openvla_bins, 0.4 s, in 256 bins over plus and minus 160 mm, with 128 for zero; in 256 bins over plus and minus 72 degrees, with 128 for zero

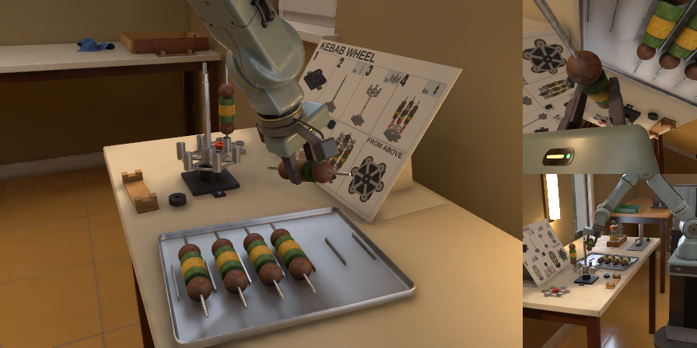R 56 0 637, 27 78 57, -67 58 -47, 32. Base. Camera 390, 1 -91 -42

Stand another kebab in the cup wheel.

114 94 149 126 115 86 1 128 128 128
